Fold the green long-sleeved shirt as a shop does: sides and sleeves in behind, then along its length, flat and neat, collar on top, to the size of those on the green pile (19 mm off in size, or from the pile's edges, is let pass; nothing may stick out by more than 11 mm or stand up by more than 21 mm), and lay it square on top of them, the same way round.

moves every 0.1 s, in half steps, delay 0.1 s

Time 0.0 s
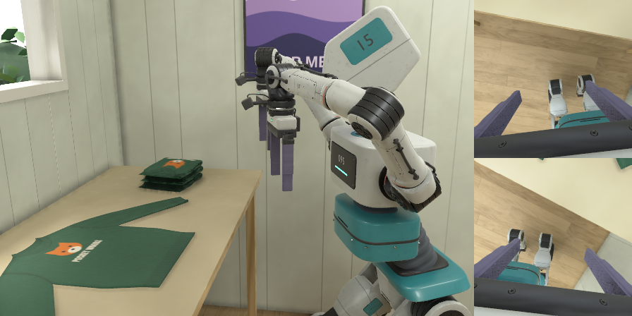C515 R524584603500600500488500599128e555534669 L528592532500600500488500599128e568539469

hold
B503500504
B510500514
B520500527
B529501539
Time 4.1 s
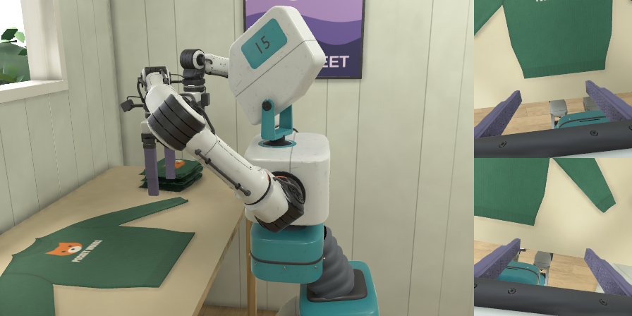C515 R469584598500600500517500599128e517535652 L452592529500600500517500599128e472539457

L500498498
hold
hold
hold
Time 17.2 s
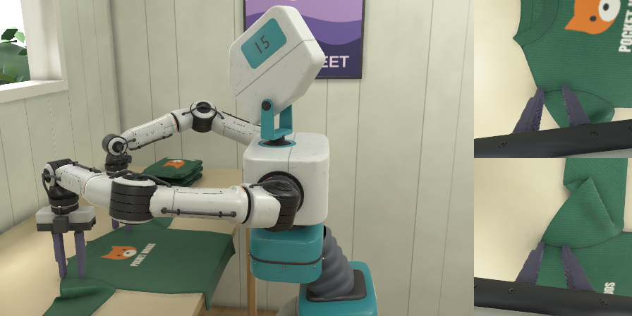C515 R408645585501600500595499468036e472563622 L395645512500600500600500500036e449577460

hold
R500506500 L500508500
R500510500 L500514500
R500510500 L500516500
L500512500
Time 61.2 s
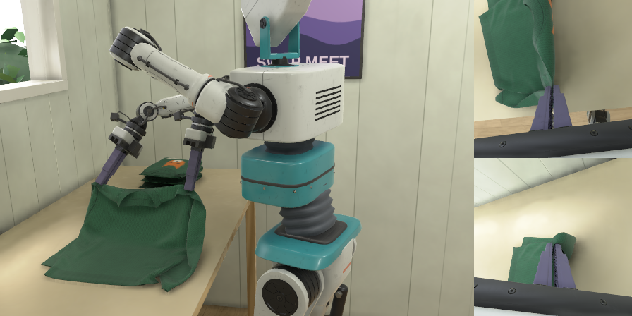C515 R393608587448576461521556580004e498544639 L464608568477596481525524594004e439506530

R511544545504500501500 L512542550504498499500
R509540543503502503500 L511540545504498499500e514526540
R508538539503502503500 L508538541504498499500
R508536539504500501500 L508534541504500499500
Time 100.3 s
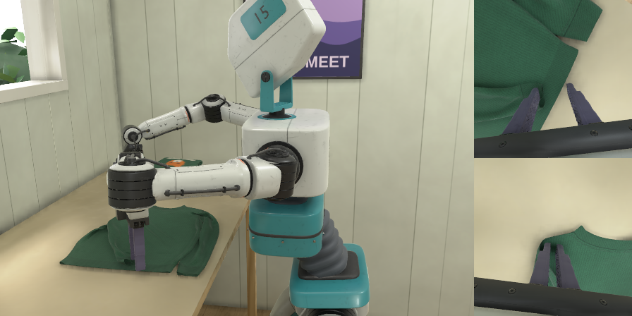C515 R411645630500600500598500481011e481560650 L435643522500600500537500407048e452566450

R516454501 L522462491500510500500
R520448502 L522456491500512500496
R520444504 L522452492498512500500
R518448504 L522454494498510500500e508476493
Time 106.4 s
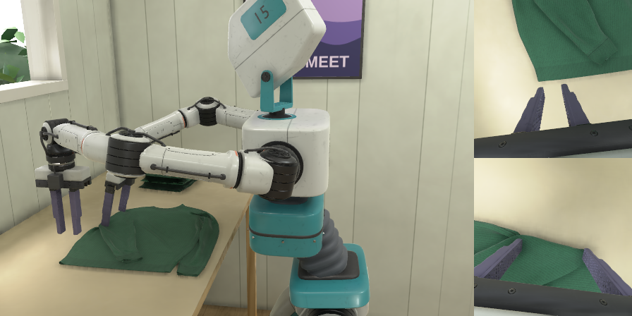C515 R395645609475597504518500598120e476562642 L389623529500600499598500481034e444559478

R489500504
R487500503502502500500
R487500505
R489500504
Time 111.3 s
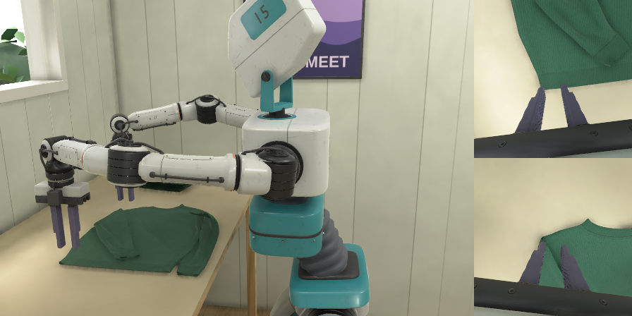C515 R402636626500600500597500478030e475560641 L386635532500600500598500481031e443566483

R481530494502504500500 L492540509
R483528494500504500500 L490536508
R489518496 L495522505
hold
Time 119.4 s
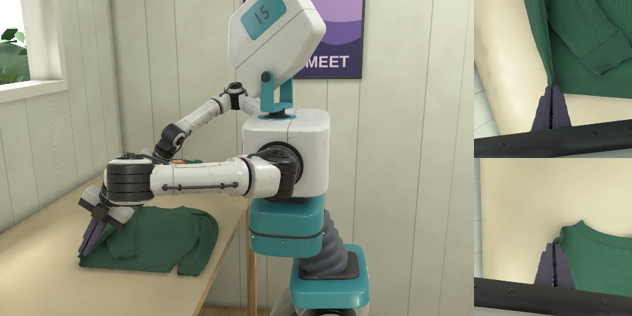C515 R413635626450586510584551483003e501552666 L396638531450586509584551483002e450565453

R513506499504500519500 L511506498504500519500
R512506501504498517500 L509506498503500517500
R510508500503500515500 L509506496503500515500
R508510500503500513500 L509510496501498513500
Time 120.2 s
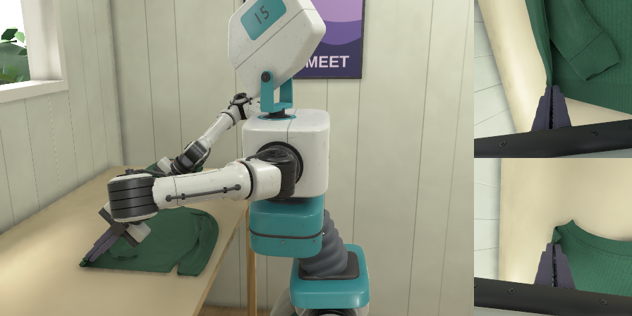C515 R418639626430570513569571487003e506562672 L401641530430570513569571486002e452572449

L502502500
hold
hold
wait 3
R502500500500500490510 L498498500498500491510
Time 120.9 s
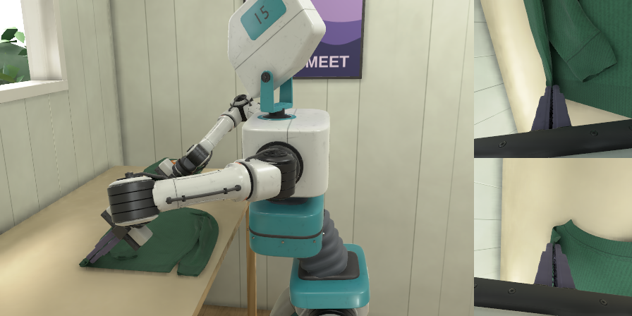C515 R419640626428568513567573487003e507564673 L401642530428568514567573487002e452573449

R502498500498500479513 L500496500496500479514
R500494502495502474500 L500494500495500474500
R498496502495502474521 L500496500493500474522
R498498500495500476500e483470484 L498498502495500474500e497474516
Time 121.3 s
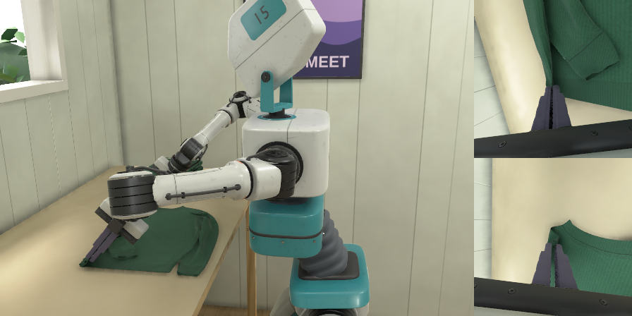C515 R419640626438577513576563486016e505560671 L401642529438577512576564486002e452570449

R498500500495500474505 L498500502495500474527
R496502499496500471500 L498502500494500472500
R496506499495500468505 L496504501494500470532
R494506501493500468500 L493504503495500468500
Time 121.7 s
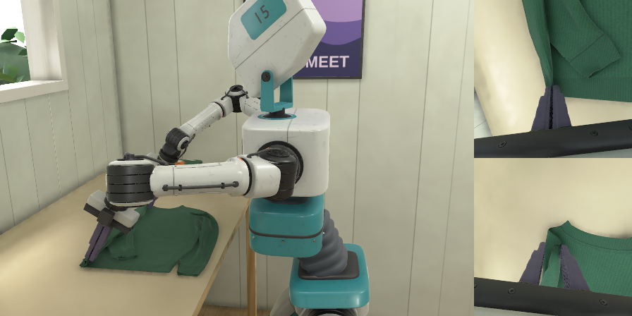C515 R418640626452587510586549484029e501554667 L401641530452587509586549483002e450565453

R492506498493500468505 L493504503493500466520
R493506496493500468500 L493504503493500466500
R494506499495500466505 L495504503493500468505
R498504498495500466500 L500502502495500468500
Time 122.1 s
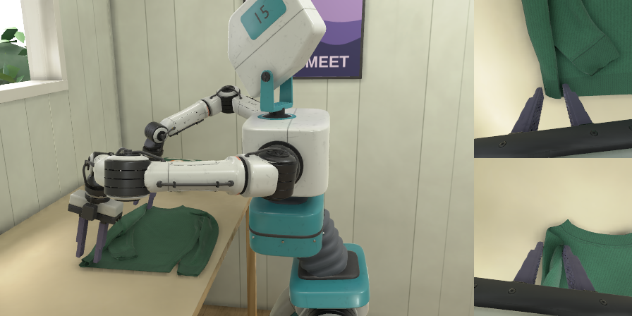C515 R416641626479598504596522482039e493555661 L399642530479598504596521481039e447565462

R503504497494502470500 L504502501494500470500
R507502497496502483500 L508502500496500483500
R513504499 L513502499
R519502498 L520502494500500500500e503492488
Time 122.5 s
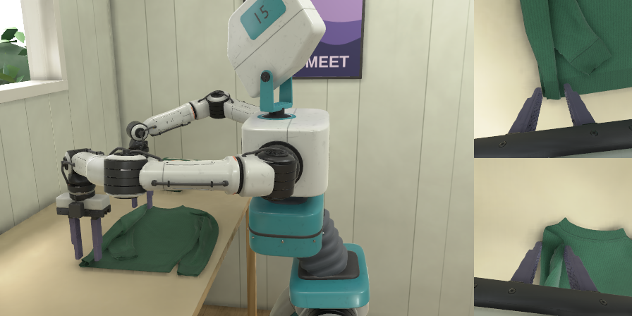C515 R417642625500600500598500481044e485558654 L400643531500600500598500481044e444567471

R526504495 L526504493
R532506495 L532504495
R536504493 L535504491
R537504492 L534502493
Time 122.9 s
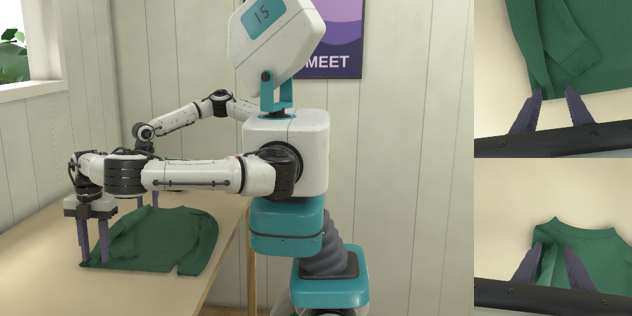C515 R422643624499600501598501481044e488557657 L404643530500600500598500481044e445566467

R534504493e516490512 L534502493
R528504496 L528502494
R522500494500500500495 L522500494500500500495
R517494497 L517494497
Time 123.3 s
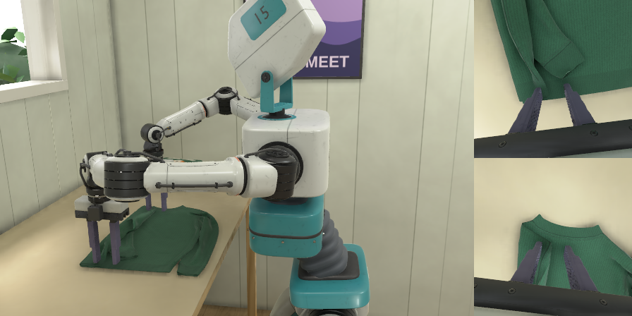C515 R430644623499600501598501480044e492555660 L412644528499600500598501481044e447566462

R513486499500500498490 L513486499500500498491
R509474498 L511474498
R509464496498498500496 L509462498500500500495e505474495
R507456497 L506454499
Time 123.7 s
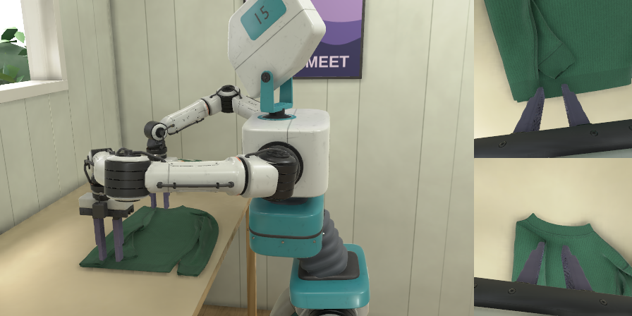C515 R433640622500600501598501480034e494553661 L416641527500600500598500481035e448565460

R504456501500500500500 L504454501
R502472500 L502472498
L500490500
L500500500
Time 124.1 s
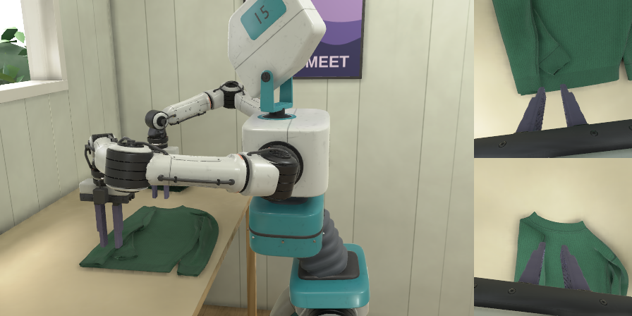C515 R434632622499600500598501481030e496550662 L416632527499600500598501481030e449560459

hold
R502500500500500500497 L502500498500502498500
R515500499 L517496496502514498500
R528500496500500500495 L533492491503526497500
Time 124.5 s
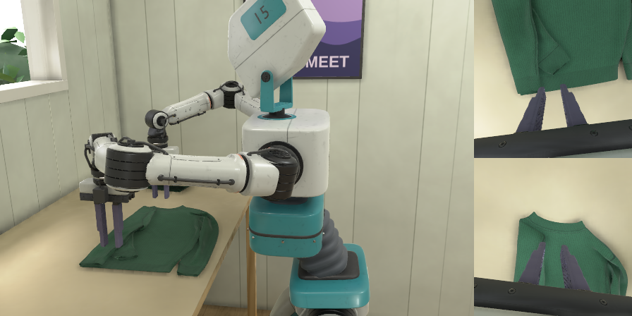C515 R434632622499600500598501481030e496550662 L417632527500600500598500480030e449560459

R532500495 L539488488505530495500
R531500497500500498497 L539490490505532495503
R531502497 L539494490505532495500
R531502497 L541494490505532495500
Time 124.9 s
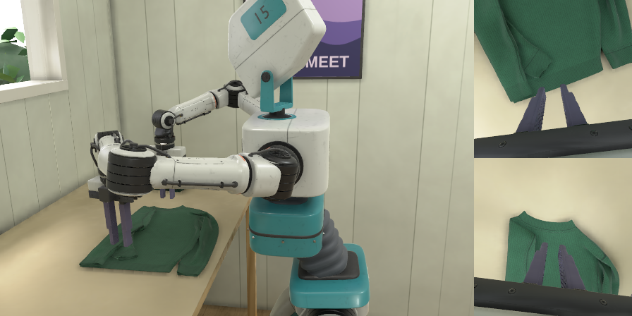C515 R441632621499600501598501481022e500550665 L425630525503600503591499459030e451560453

R529500496 L541494490505532495500
R528500496500500500495e515494507 L539496492505532495500e510500480
R526502495e515494507 L539498492505530495500e510498482
R526502495e513498507 L539498492505530495500
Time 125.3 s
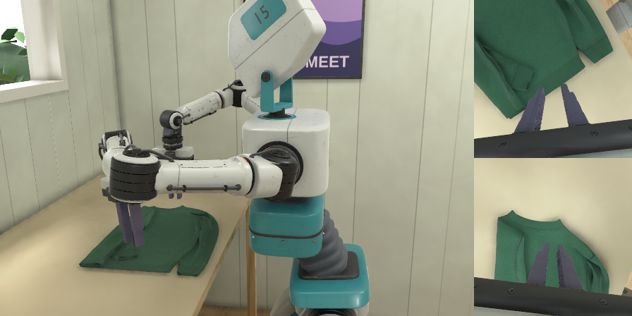C515 R447632620499600501598501481017e504549667 L434629523507600506578498438033e454561448

R526502495 L538498494505532495500
R524502495498500498495 L536500493505532495500
R521502496 L539500492505532495500
R521502496 L539500492505532495500
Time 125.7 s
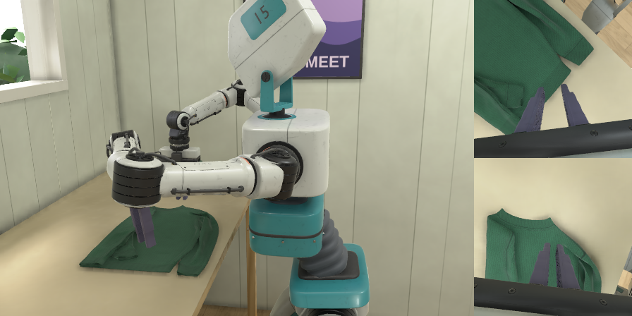C515 R453633619500600500598500481012e506549669 L442628521512599508561499420033e456562444

R521502496 L536502493503530495500
R519504496 L536504493501530494500
R517508497 L538508494500530492500
R517510496500500500503 L538512494500528492500
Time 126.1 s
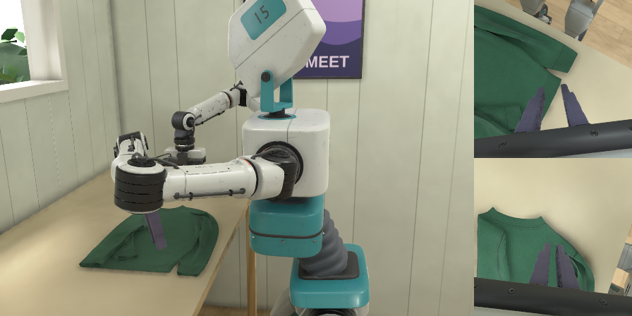C515 R457633618500600500598500481012e509550671 L451629520518598507540500408033e457564442

R517512496 L536516495501528494500e497506505
R515514495500500500497 L536520495501530494500e497502503
R515516495 L536522495501530494500e494510509
R513518495 L535524497501530494500e492516510
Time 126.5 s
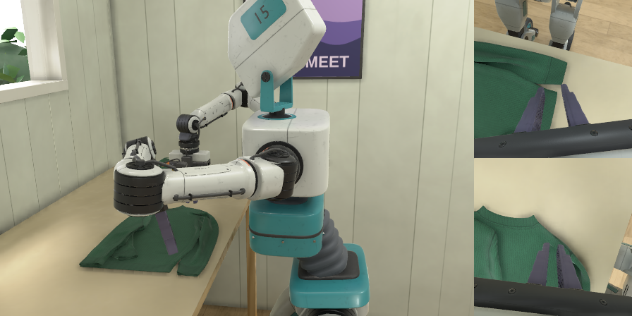C515 R461636617500600500598500481015e510551671 L459632519524597503518498402033e456565443

R513520495 L535528497501530494500e491516512
R513520497500500500493 L535530497502528492500e493512513
R511520496e502506500 L535530499502528492500e491516514
R509518496 L533528499501528494500
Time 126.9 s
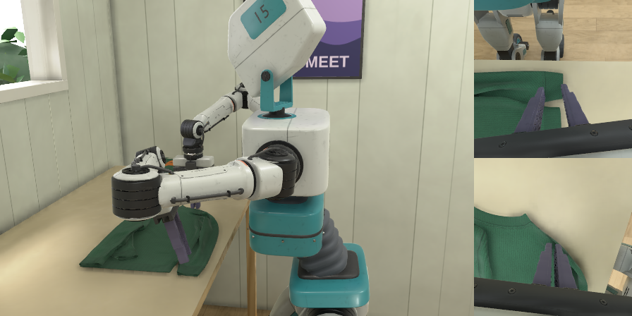C515 R464640616500600500598500481006e510553672 L467638518529596498495499400033e454569445

R505510497 L519518498500518498500
hold
hold
hold
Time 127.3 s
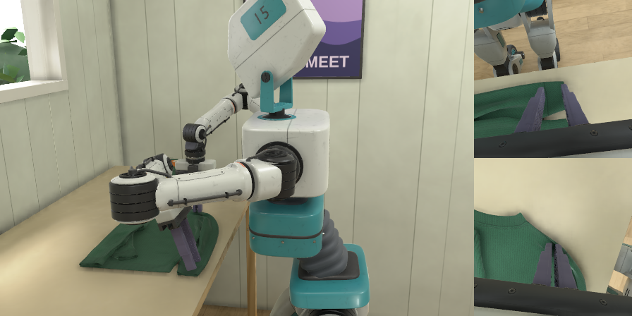C515 R465643616500600500598500481006e510553672 L471642518530595494481500402033e453571447

L500502500
L502510498
L505518497
L503518497
L501516496
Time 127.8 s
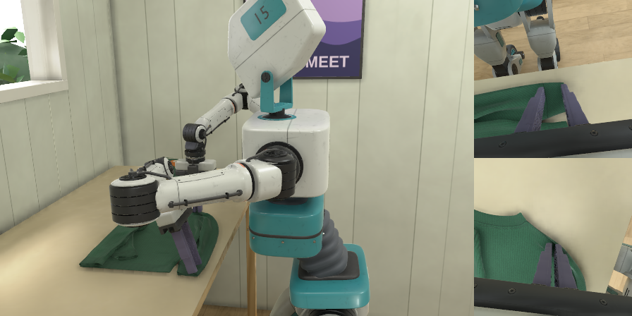C515 R465643616500600500598500481006e510553672 L472645517530595494481500402033e453572447

L500510498
L500508498500498500500
hold
L500506498
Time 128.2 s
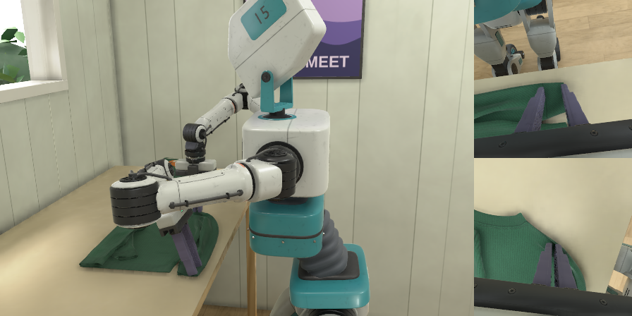C515 R465643616500600500598500481006e510553672 L472645517530595494482500402033e453573446

L500504498
L500504498500500498496
hold
L500504500500500500500
hold
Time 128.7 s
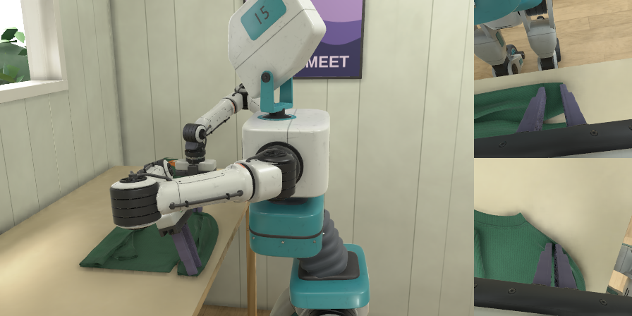C515 R465643616500600500598500481006e510553672 L472645517531595494482500402029e453573446

L502504500500500500495
hold
L502504502500500500496
L501504504
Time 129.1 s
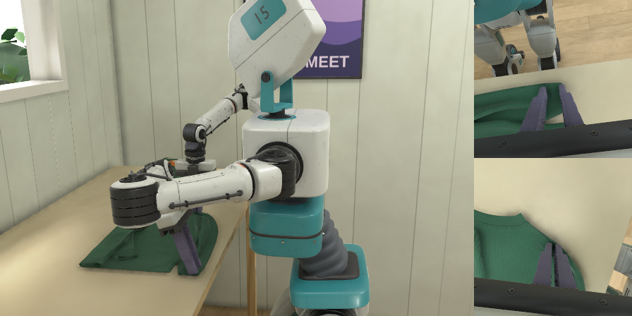C515 R465643616500600500598500481006e510553672 L472645517531595494482500402021e453573446

L501504506500500500495
L501504506
L503504507500500498495
L503504507
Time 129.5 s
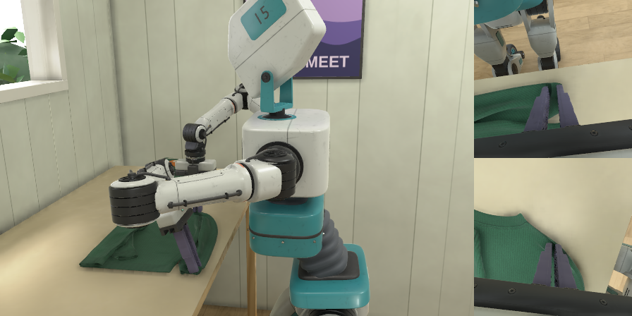C515 R465643616500600500598500481006e510553672 L472645518530595494482500402011e453573448

L501504506502500500497
L501506506
L501504504500500500495
L501504506
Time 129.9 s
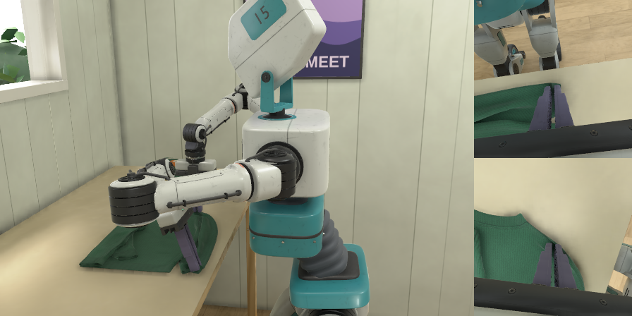C515 R465643616500600500598500481006e510553672 L472645519530595494481500402004e452573448

hold
L501504504
L502506502
hold
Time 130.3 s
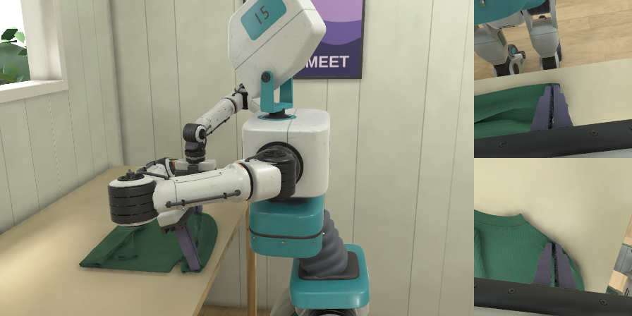C515 R465643616500600500598500481006e510553672 L472645520531595494481500402004e452573450

hold
hold
L502504500
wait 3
R502506500
R502514502
R503514503
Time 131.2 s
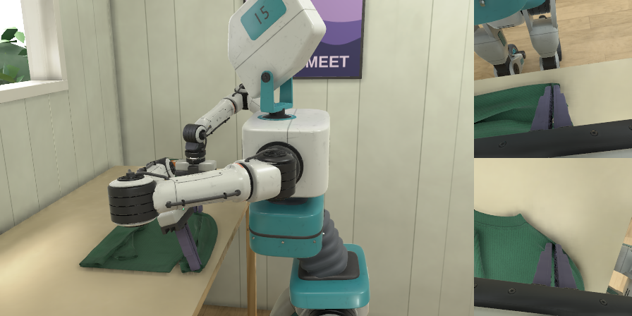C515 R466644616500600500598500481006e510553672 L472645520530595494481500402004e452573449

R502508502
hold
hold
R500502500
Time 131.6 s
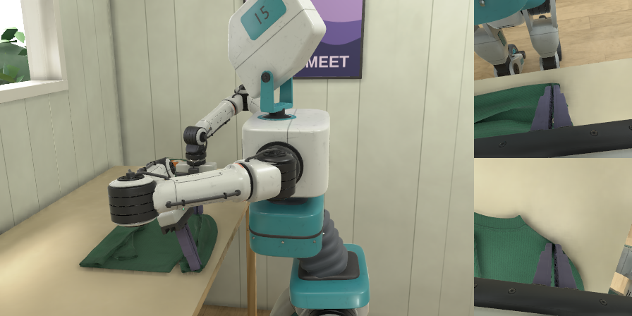C515 R466645616500600500598500481006e510554672 L472645520530595494481500402004e452573449

hold
R502504500
hold
R500502502
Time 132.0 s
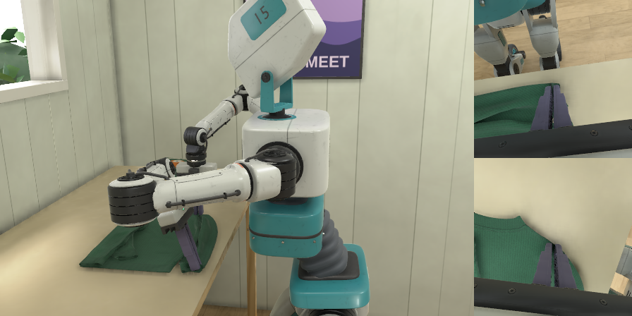C515 R466646616500600500598500481006e510554672 L472645520530595494481500402004e452573449

R500502502
R503502505
R507502508
R508502510
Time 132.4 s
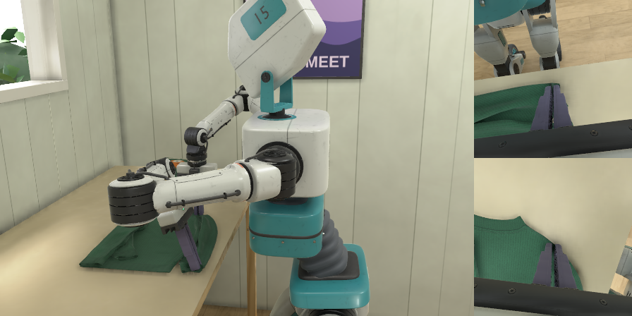C515 R467646617500600500598500481006e510555673 L472645520530595494481500402004e452573449

R508502512
R506502511
hold
hold
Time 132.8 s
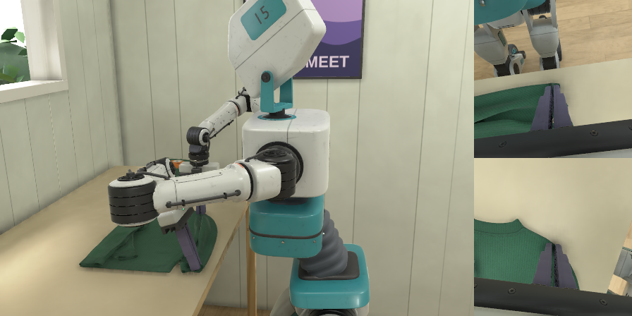C515 R468646619500600500598500481006e513555674 L472645520530595494481500402004e452573449

hold
L503494503501496496500
L505488505502490492500
L505484507502488492500
L507480508502490492500
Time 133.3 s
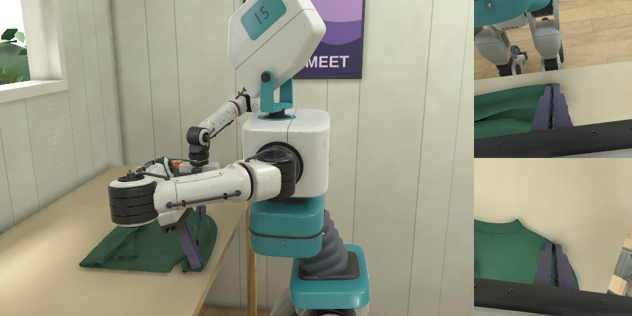C515 R468646619500600500598500481006e513556674 L473644521533594496485501401004e452573449

L506474510502490492500
L508472510502490492500
L508472510502490492500
L510470510502488492500
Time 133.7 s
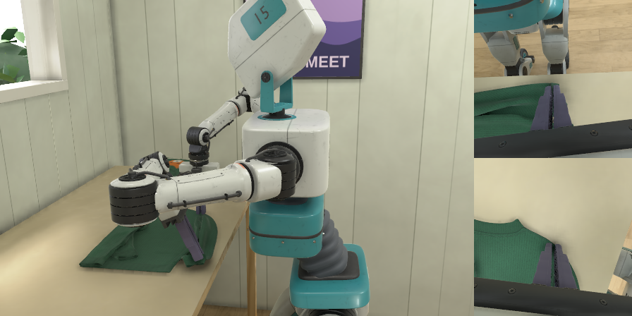C515 R468646619500600500598500481006e513555674 L475639523539592500493503400004e453572448

L512464513500486492500
L513460517496482491500
L514456519494480489500
L516450522496480489500e498474508
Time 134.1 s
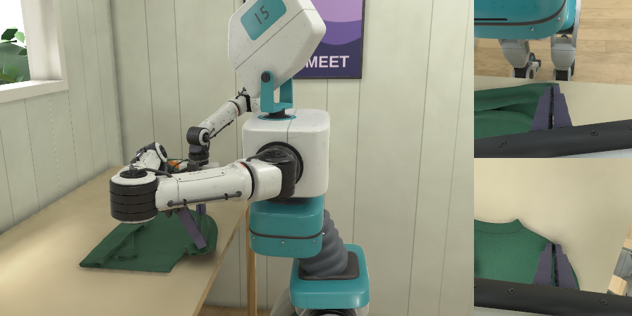C515 R468646619500600500598500481006e513555674 L477631526544590504505502400004e453570448

L516446522496480489500
L517446524496480489500
L517446524496480489500
L515448524496480489500
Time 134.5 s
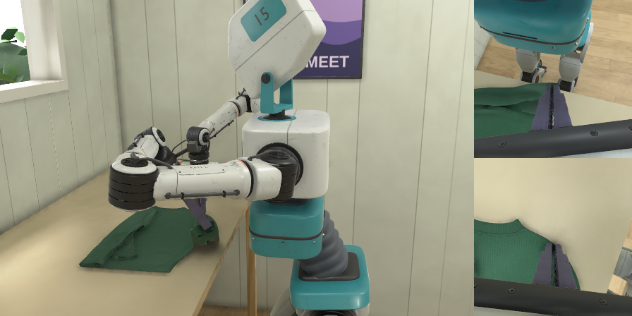C515 R468646619500600500598500481006e514556674 L480621530550586508518499402004e452565450

L511452523496480489500
L508456522496480489500
L506460520494478490500e502478502
L503464517493476494500e504474501
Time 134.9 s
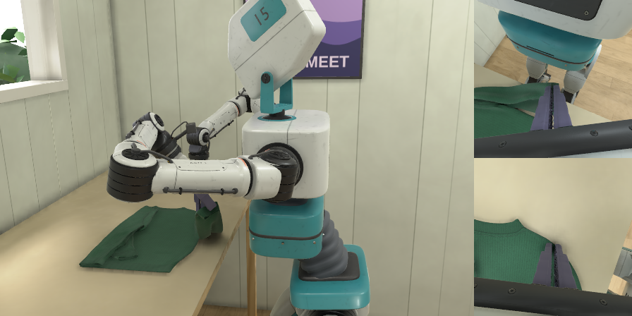C515 R468646619500600500598500481006e514556674 L483608536555582514534493406004e452561452

L501468516491474496500e504478501
L501470516491474496500e506476501
L499472514491474496500
L497472514490474498500
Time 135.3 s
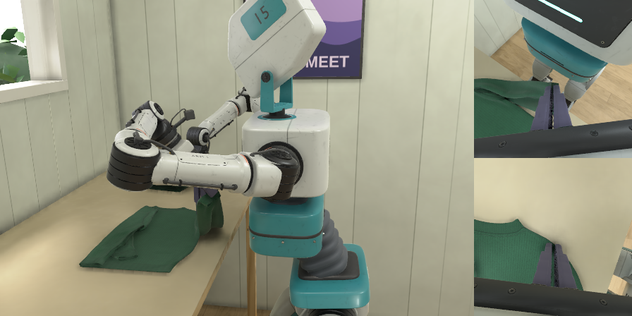C515 R468646619500600500598500481006e513555674 L484601539555581519549486414004e453556452

L497472516491474496500
L495476515491474496500
L493478513491474496500
L494480509491476496500
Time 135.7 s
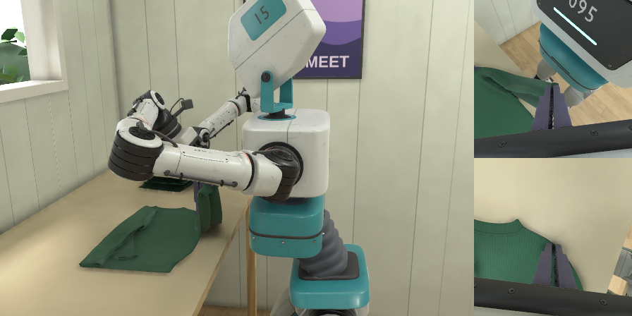C515 R468646619500600500598500481006e513556674 L483595543553581524567478429004e454551452

L495488505494486499500
hold
hold
hold
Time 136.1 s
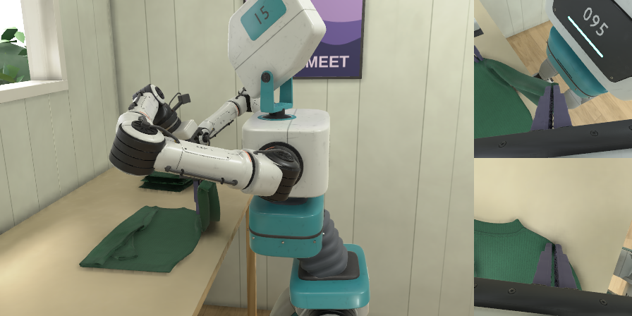C515 R468646619500600500598500481006e513556674 L482592544551582526574474438004e455549452

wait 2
L507494508497496497500
L512486513493492494500
L513482515491490494500
L513482515493490492500
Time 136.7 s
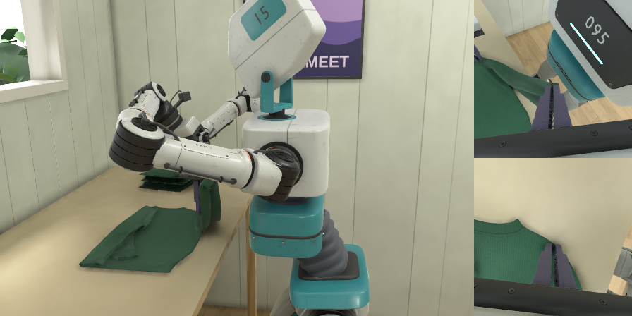C515 R468646619500600500598500481006e513556674 L483590546552581525575470442004e454548454

L513482515493490492500e501480513
L513482515493490494500e503478513
L513482515493490494500e499488516
L514482513493490492500e495498515
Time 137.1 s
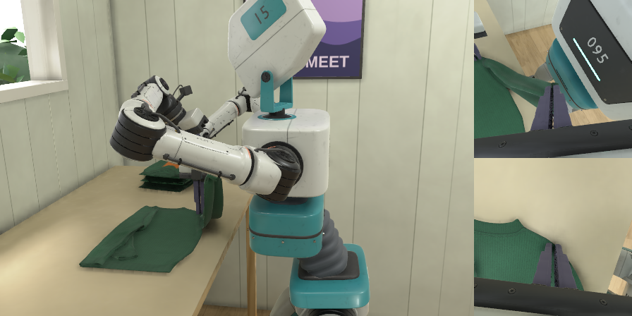C515 R468646619500600500598500481006e513555674 L486586549554580525578463449003e454544457

L514482513493490492500e494500517
L514484513493490494500e494498517
L508490510495494497500e496498511
hold
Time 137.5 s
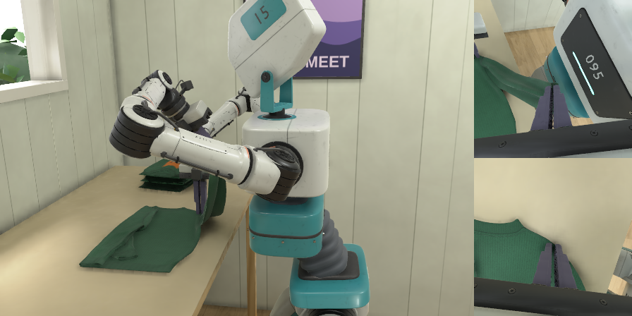C515 R468646619500600500598500481006e513555674 L489582552556579525580457457003e453543461

hold
hold
hold
hold
hold
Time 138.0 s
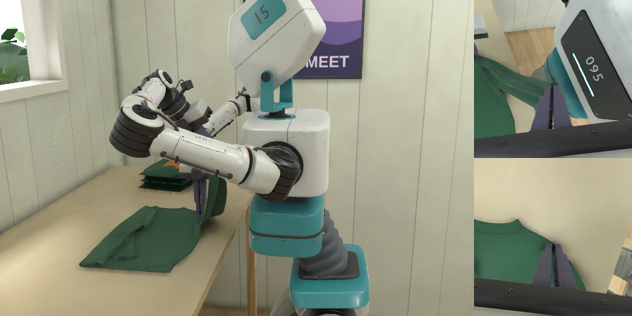C515 R468646619500600500598500481006e513555674 L489582552556579525580457457003e453543462

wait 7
L482506490499496504500
L465512482500492508500
L461514481500490508500
L461514483500490508500
